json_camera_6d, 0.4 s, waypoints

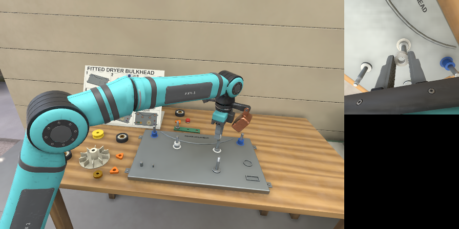R 193 83 846, -4 86 51, 50 -42 76, 23. Camera 595, 4 -86 -50
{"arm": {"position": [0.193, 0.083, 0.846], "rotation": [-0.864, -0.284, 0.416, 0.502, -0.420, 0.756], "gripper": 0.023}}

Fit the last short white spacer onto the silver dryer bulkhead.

{"arm": {"position": [0.200, 0.087, 0.848], "rotation": [-0.864, -0.280, 0.418, 0.502, -0.423, 0.754], "gripper": 0.000}}
